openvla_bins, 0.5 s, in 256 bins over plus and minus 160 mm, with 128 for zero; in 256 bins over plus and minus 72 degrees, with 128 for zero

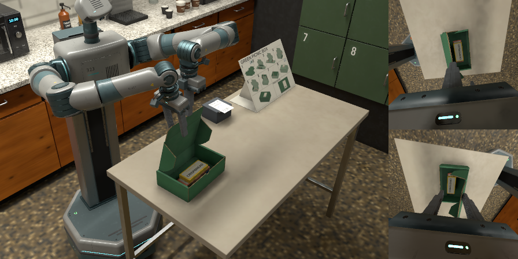R -63 -1 1492, 13 72 69, -74 -39 55, 60. L -21 -68 1552, -1 82 57, 77 37 -52, 0. Base. Camera 1155, 1 -82 -57

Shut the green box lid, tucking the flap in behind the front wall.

117 109 125 128 128 127 119 129 145 139 128 128 128 0 128 128 128
